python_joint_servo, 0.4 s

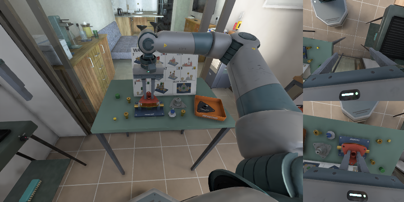R joints 104 41 -91 113 -77 93 -88, 542 -183 101, 0 0 -100, 34 94 0, 25. L joints 131 50 -109 103 117 -97 50, 542 315 236, 0 0 -100, 0 100 0, 128. Torso joints 576. Camera 132 -31 467, 68 -28 -68, -38 -93 0
right.servo_j([1.814, 0.711, -1.585, 1.971, -1.348, 1.629, -1.535])
right.gripper.move(0.025)
left.servo_j([2.287, 0.878, -1.909, 1.793, 2.050, -1.699, 0.869])
left.gripper.move(0.128)
torso.move(0.576)

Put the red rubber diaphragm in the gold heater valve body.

right.servo_j([1.794, 0.713, -1.593, 1.979, -1.369, 1.615, -1.530])
right.gripper.move(0.021)
